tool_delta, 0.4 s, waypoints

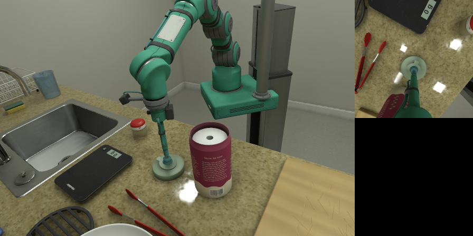R -98 503 551, -1 100 -3, -1 3 100, 40. Camera 533, -7 53 85, 99 13 0

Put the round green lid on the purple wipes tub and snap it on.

R500501516500500500460
